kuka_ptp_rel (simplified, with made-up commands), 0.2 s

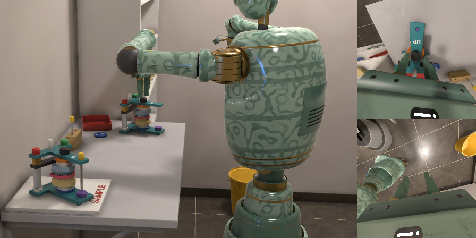R joints 98 72 -77 116 141 -126 60, 416 -351 1041, -1 1 -100, 49 -87 -2, 40. L joints 98 35 -84 97 130 -117 -67, 504 153 1005, 0 0 -100, -19 98 0, 36. Torso joints 308. Base. Camera -849 1653 1486, 59 -76 -28, -78 -62 3

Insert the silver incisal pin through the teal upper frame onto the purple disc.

R: PTP_REL {A1 0.04, A2 -0.12, A3 -0.04, A4 -0.04, A5 0.03, A6 -0.05, A7 0.12}
L: PTP_REL {A1 2.41, A2 4.68, A3 -1.60, A4 -0.26, A5 1.44, A6 0.56, A7 7.47}
